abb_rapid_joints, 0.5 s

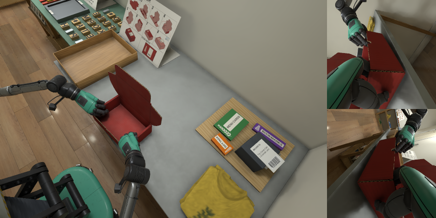R joints 34 46 -36 106 85 -50 -82, 517 -99 41, 54 23 -81, -17 97 16, 5, tips 13 33 123, 24 53 124, 6 53 125, -10 43 56, -22 42 51. L joints 21 47 -26 116 72 -49 -70, 494 119 40, 56 -14 -82, 1 99 -16, 5, tips 14 -32 123, 23 -53 124, 6 -52 126, -10 -44 56, -22 -42 51. Torso joints 228. Base. Camera 422 -355 734, 37 37 -85, 76 -65 4
T_ROB_R: MoveAbsJ [33.6,46.3,-35.7,106.3,84.8,-50.4,-82.3], vmax, fine, tool0;
T_ROB_R: g_MoveTo 5.1;
T_ROB_R: Set_thumb [13.4,33.1,122.8];
T_ROB_R: Set_index [23.5,53.1,123.9];
T_ROB_R: Set_middle [6.1,53.3,125.3];
T_ROB_R: Set_ring [-9.9,43.0,55.6];
T_ROB_R: Set_little [-22.0,42.2,50.7];
T_ROB_L: MoveAbsJ [21.3,47.2,-25.9,115.9,72.4,-49.1,-69.9], vmax, fine, tool0;
T_ROB_L: g_MoveTo 5.2;
T_ROB_L: Set_thumb [14.1,-32.1,123.0];
T_ROB_L: Set_index [22.6,-52.6,124.2];
T_ROB_L: Set_middle [5.7,-52.0,125.6];
T_ROB_L: Set_ring [-10.0,-43.6,55.8];
T_ROB_L: Set_little [-22.2,-41.6,51.1];
Set_torso [227.8];
Set_base [0.0,0.0,0.0];

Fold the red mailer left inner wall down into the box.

T_ROB_R: MoveAbsJ [33.3,46.4,-35.6,106.3,85.0,-50.2,-82.6], vmax, fine, tool0;
T_ROB_R: g_MoveTo 0.0;
T_ROB_R: Set_thumb [15.4,44.1,119.8];
T_ROB_R: Set_index [22.5,47.2,122.0];
T_ROB_R: Set_middle [5.1,44.3,121.3];
T_ROB_R: Set_ring [-10.1,43.1,56.3];
T_ROB_R: Set_little [-21.6,42.2,50.8];
T_ROB_L: MoveAbsJ [20.9,47.4,-25.7,116.3,72.4,-48.9,-69.7], vmax, fine, tool0;
T_ROB_L: g_MoveTo 0.0;
T_ROB_L: Set_thumb [15.0,-43.1,120.0];
T_ROB_L: Set_index [21.5,-45.6,122.1];
T_ROB_L: Set_middle [5.6,-41.0,120.6];
T_ROB_L: Set_ring [-10.1,-42.7,56.3];
T_ROB_L: Set_little [-21.9,-41.6,51.2];
Set_base [0.1,0.1,0.0];
